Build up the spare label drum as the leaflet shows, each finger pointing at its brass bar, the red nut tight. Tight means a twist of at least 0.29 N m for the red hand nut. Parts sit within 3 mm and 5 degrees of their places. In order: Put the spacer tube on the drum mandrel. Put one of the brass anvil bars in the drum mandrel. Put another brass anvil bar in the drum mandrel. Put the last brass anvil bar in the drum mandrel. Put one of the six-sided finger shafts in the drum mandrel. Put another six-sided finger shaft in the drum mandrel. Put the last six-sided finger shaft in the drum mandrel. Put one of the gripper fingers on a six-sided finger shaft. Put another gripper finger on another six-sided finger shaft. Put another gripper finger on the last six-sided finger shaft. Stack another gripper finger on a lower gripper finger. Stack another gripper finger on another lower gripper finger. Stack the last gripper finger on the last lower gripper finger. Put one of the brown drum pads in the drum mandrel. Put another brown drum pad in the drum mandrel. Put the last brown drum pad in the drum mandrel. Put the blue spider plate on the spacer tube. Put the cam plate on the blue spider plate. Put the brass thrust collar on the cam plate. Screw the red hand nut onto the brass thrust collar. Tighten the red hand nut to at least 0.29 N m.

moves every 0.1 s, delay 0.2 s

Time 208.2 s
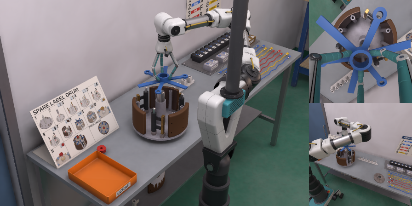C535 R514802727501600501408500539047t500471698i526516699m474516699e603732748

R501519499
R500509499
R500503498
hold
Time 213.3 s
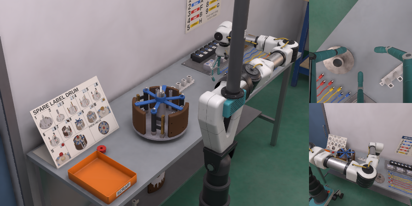C535 R603845800498600499410499543079t500454700i540523699m460523699e663766729

R544539534
R536536528
R523530518501500499500
R512523509
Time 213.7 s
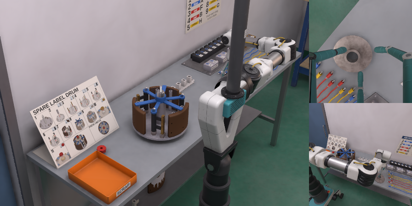C535 R618858812499600499410499543079t500454700i540523699m460523699e661766731

R504513502
R502505499
R500500498
hold
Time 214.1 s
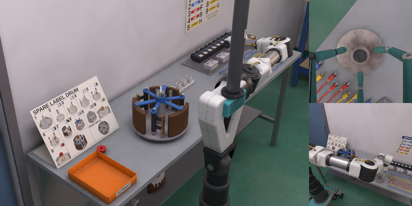C535 R622866816499600499410500543079t500454700i540523699m460523699e657765734

hold
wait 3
R500498497
hold
hold
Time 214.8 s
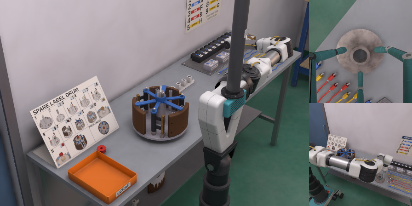C535 R622866816499600500410500543079t500454700i540523699m460523699e658765734

hold
R500504498t500503500i498499500m502499500
R500509498t500505500i496498500m504498500
R501513498t500505500i496498500
R501513498t500505500i496498500m504498500
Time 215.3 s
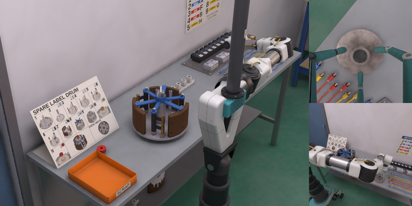C535 R622867816499600500410500543077t500455700i539523699m461522699e657765734

R500509498t500505500i496498500m504498500
Rt500505500i496498500m504498500
Rt500505500i496497500m504498500
Rt500505500i496497500m504498500
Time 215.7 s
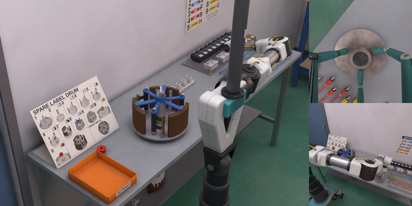C535 R622872816499600499410500543065t500462700i534520699m466520699e656765735

Rt500505500i496497500m504498500
Rt500501500i496498500m504497500
Ri496498500m504497500
R500498498i499500500m504497500
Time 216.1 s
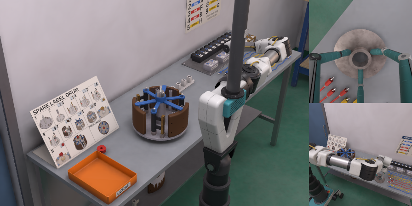C535 R623872816499600499410500543054t500467700i529517699m471517699e656765735

Rt500512497i488494497m511494497
Rt500523494i476486492m524487492
Rt500530491i465479487m534481487
R500497497i466479487m534480487
R499490497
R498480496t500527492
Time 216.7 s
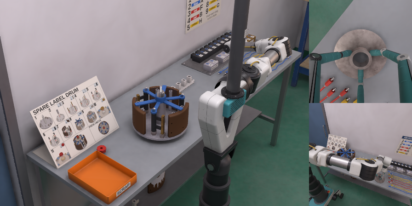C535 R623872816499600500410500543049t500470699i527516699m473516699e656765735

R491467491i466478487
R482458483
R470450474
R462448467
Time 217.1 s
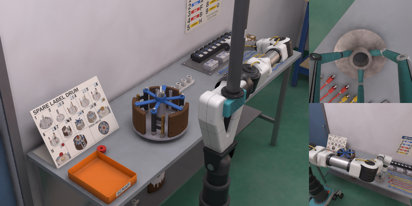C535 R621866814499600500410500543048t500470698i527516699m474516699e660765732

R455449462
R452452459
R451455458
R450457457
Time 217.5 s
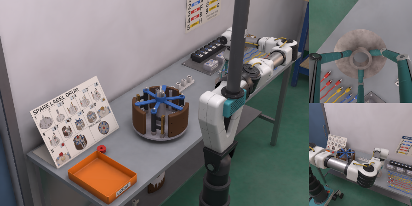C535 R610851805499600500410499543048t500470698i527516699m474516699e663765729

R449459457
R448460456
R447462455
R447462455
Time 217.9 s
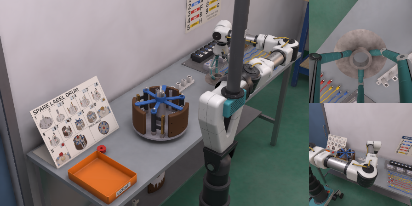C535 R590835789499600500410499543048t500470698i527516699m474516699e662764731

R447464455
R447464455
R446466454
R446467454
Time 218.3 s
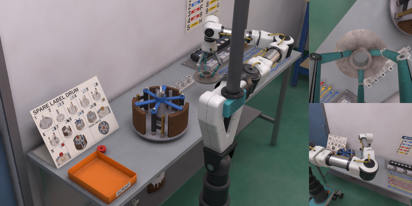C535 R572823774499600500410499543048t500470698i527516699m474516699e654760737

R446468454e462474518
R445469453t500526493m532478487e460469517
R445470453500500500500
R445472452
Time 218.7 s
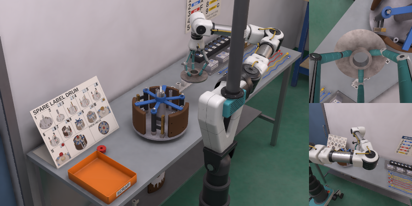C535 R555814761500600500410500543048t500470698i527516699m474516699e644755742

R444475452
R444477452
R445482452e445475506
R447489455e447478503
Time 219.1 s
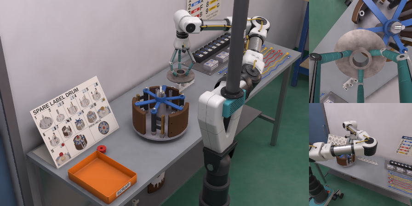C535 R533804743500600500410500543048t500470699i527515699m474516699e621741749

R456500462e456485501
R467511471e467495501
R482521483e483505502
R493527491e495511503
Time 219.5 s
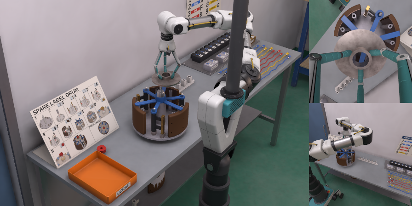C535 R516802728500600500410500543048t500470699i527516699m474516699e603735749

R499525497
R501519498
R500509499
R500503498
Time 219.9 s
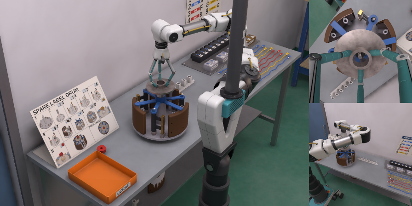C535 R512811725500600500410500543048t500470699i527516699m474516699e601738750

hold
hold
hold
hold
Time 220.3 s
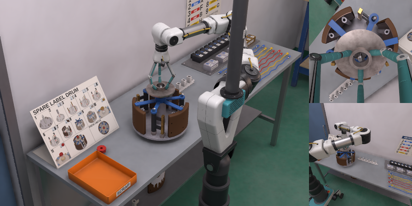C535 R512813726499600500410500543048t500470699i527515699m474516699e601739750

R501501498500500501500e505500501
R502504498
R502506498
R501508498
R500510499
R500513498
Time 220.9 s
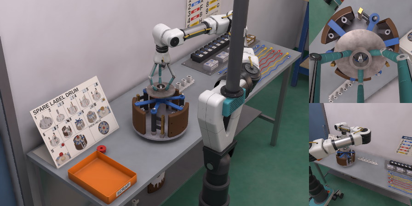C535 R513815725499600499410499543048t500470699i527515699m474516699e602739751

R501513498
R500511498
R500506498
R500502498
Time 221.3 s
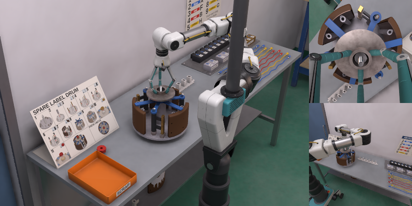C535 R513820725499600499410499543048t500470699i527516699m474516699e601742751

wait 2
Rt500513497i483489495m517489495
Rt500499500i500500501m500500501
Ri501500500m499500500
R500497498t500499500i501501500m499501500
R500492498t500499500i501501499m499501499
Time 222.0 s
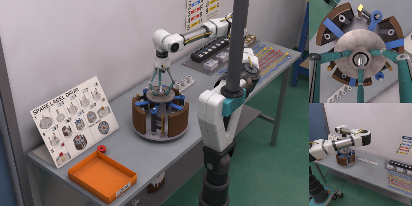C535 R513821725498600499410499543052t500468699i528516700m472517700e601742751

R500484499t500498500i502501500m498501500
R500472499t500491500i507504500m493504500
R500464500t500490500i508504500m492504500e505486497
R497464508501496500500t500493501e504486497
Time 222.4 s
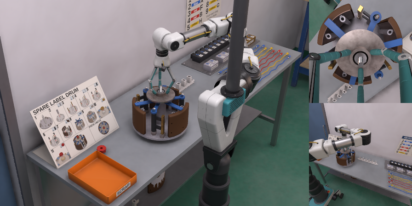C535 R513818725498600499410499543056t500466699i530518699m470518699e601741751

R493472518500492500500e501492498
R487488534500486500500e497501500
R481503548500481500500e492508502
R478518558500477500500e487513503
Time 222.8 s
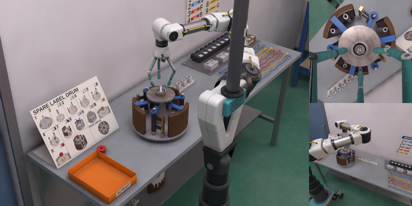C535 R511807731498600499407498536073t500457700i537521699m463522699e601737750

R477527562501476500500
R478535561501476500500
R479539560501476500500
R479544557501477500500
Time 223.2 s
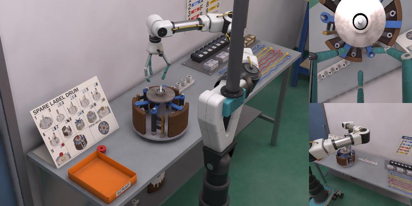C535 R503815752499600498400499509073t500457700i537521699m463522699e595742751

R480547554502478500500
R481552551502480501500e470525499
R483555546502482501500e469526497
R486560537501485501500e470530496
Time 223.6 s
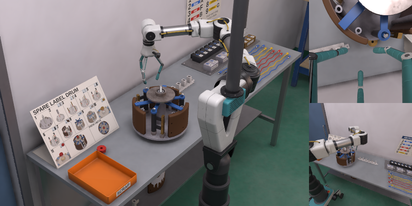C535 R497829770500600498401500485073t500457700i537521699m463522699e588748751

R489564527501488501500e474534495
R494563515e480533496
R497557506502497501500
R500544500
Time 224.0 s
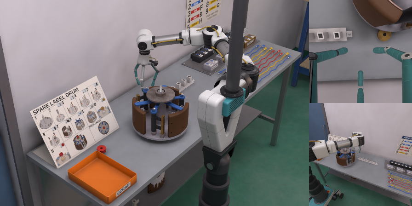C535 R492851783500600497405499468073t500457700i537521699m463522699e577758750

R500531498
R500517498
hold
hold
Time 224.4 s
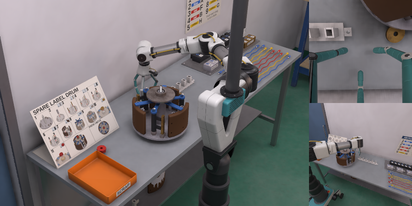C535 R491866784500600499406499467073t500457700i537521699m463522699e573766749

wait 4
R501498499
hold
hold
hold
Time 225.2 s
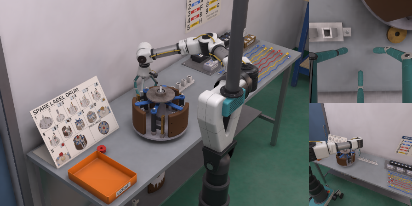C535 R491867784499600499406499467073t500457700i537521699m463522699e573767749

Ri513508500
Ri520512500
Ri520512499
Ri514508500
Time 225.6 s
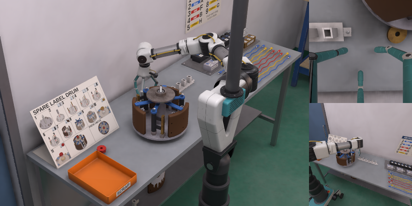C535 R492867784499600499406499467079t500457700i544526700m463522699e573767749

Ri510506500
Ri508504501
Ri508504500
Ri507504500
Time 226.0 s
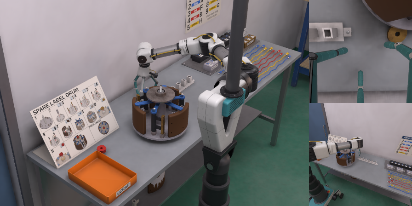C535 R492867784499600499406499467094t500457700i564537699m463522699e573767749

Ri507504500
Ri507504500
Ri507504499
Ri507504499
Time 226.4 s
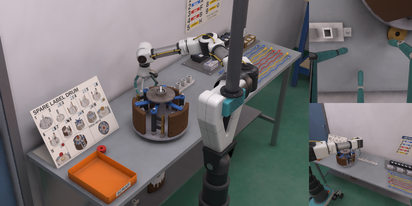C535 R492867784499600499406499467102t500457700i575543700m463522699e573767749

Ri507504499
Ri506504499
Ri507504499
Ri505503499
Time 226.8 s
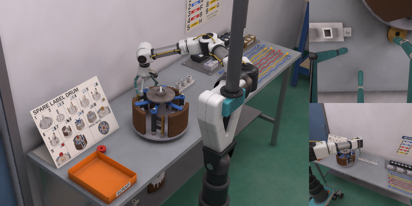C535 R492867784499600499406499467109t500457700i583548698m463522699e573767749

Ri503502499
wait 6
R500503495
R499507491
R499512489
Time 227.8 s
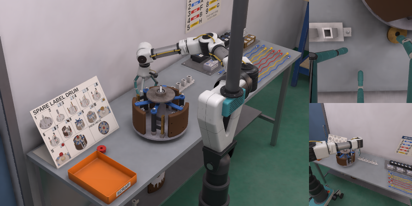C535 R492867784499600499406499467113t500457700i590552697m463522699e573767749

R498513490
R499514493
R500514495
R501509498
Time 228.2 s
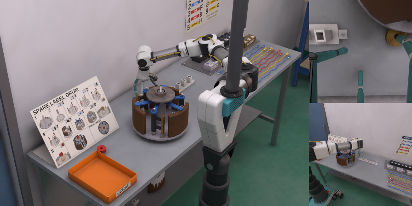C535 R491872781499600499406499467113t500457700i590552697m463522699e573770749

R500504499
R496500502
R492499505
R488499508
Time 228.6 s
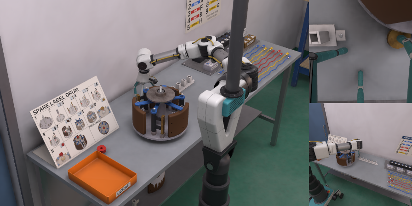C535 R491875781499600499406499467114t500457700i591552697m463522699e572771748

R487499509i498501501
R487499510i497501501e476503490
R487499510501500500500i496502501
R487499510i495501501
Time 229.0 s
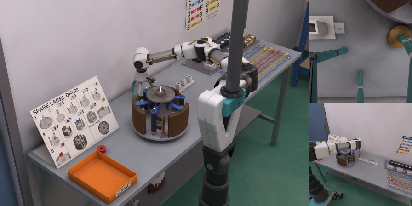C535 R487875784500600499406499467114t500457700i591552697m463522699e568772747

R488498509
R493497505i497499500
R497495502i499499500
R500494499i502498500
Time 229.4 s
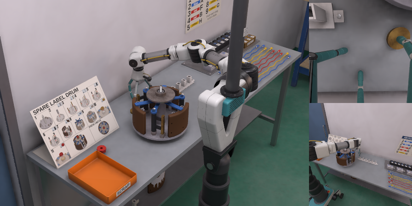C535 R482875788500600499406499467112t500457700i587552697m463522699e558774742

R500491498i504499500
R500488498
R500484498i501501500
R501482499
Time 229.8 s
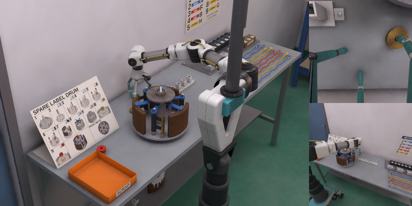C535 R482873788500600499406499467114t500457700i591551697m463522699e559772743

R501484498
R501489498i499500500
hold
hold
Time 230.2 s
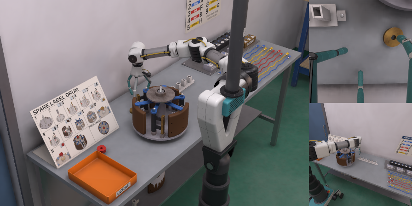C535 R482868788500600499406499467114t500457700i590552697m463522699e560770744

hold
Rt500498500i492495503m498501501
Ri491495503
Rt500499500i479488507
Ri481489506
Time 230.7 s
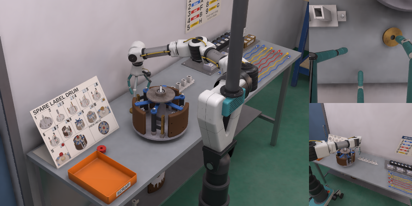C535 R482868788500600499406499467111t500455700i583548699m461522700e560770744

Ri483491504
Ri490494501
Ri493496500
Ri493496500
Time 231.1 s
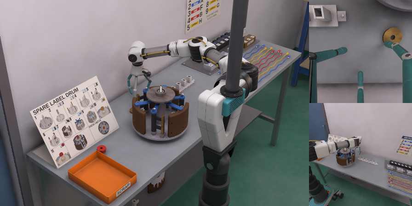C535 R482868788500600499406499467094t500455700i562536705m461523700e560770744

Ri493496499m500500499
Ri494496499
Ri494497499
Ri494496498
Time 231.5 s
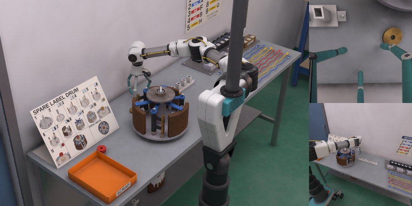C535 R482868788500600499406499467087t500455700i553530704m461523699e560770744

Ri494496498
R500497498t500501500i512507496m501499500
R497492497500496500500i509506497
R493486495500491500500i502502498
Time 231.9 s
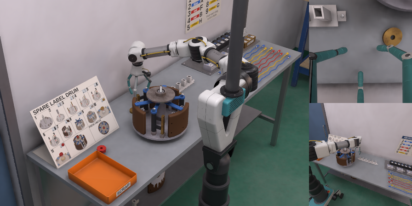C535 R482868788500600499406499467082t500455700i546526702m461523699e560770744

R487481492500482500500i491495499
R482480489500474500500i490494500
R479480485500465500500i490494500e480493490
R478481482500459500500i490494500
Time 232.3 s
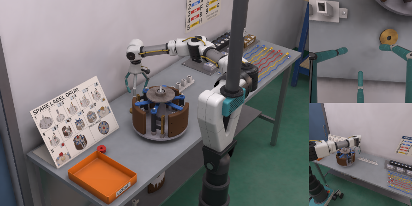C535 R479863787500600499411499454084t500456700i549529699m462522699e559769743

R481482480501456500500t500507499i494496500m508495499
R485484479501455500500t500501500i499499500m501500500
R491486478500454500500t500500499i498499500m501500500
R495488477500454500500t500496500m496502501e502495502
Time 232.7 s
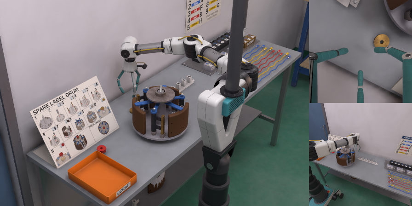C535 R472857781500600499443499418070t500460699i539523699m466519699e553766741

R501489476500454500500e509492505
R505490475500454500500
R511491474500455500500
R515494474500456500500
